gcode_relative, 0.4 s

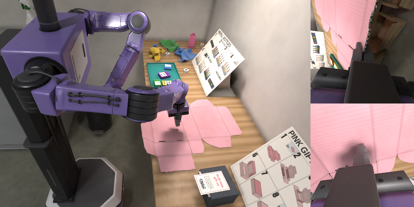R 547 -32 901, 13 1 -99, 99 8 13, 0. L 378 68 883, 75 7 -66, -66 -5 -75, 7. Base. Camera 341 -711 1632, 10 74 -66, 100 -6 7

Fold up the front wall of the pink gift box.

T1 G91 G1 X48.6 Y-33.6 Z-21.7 A-0.6 B5.1 C-1.8 S0.0
T2 G91 G1 X-24.3 Y6.4 Z7.4 A-1.2 B13.2 C-2.1 S0.0
